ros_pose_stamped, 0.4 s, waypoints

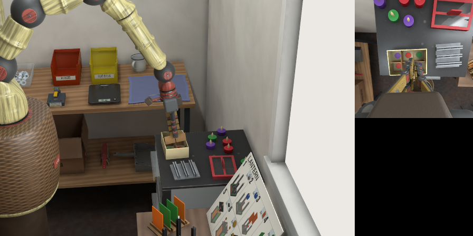R 613 252 93, 13 4 -99, 29 -96 0, 1. Camera 864 -1671 1255, -11 86 -49, 99 12 0
pose: {position: {x: 0.6133, y: 0.2524, z: 0.0932}, orientation: {x: -0.987, y: -0.145, z: -0.069, w: 0.011}}
gripper: {position: 0.0006}

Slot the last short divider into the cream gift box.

pose: {position: {x: 0.6121, y: 0.2527, z: 0.0837}, orientation: {x: -0.989, y: -0.145, z: -0.042, w: 0.009}}
gripper: {position: 0.0000}
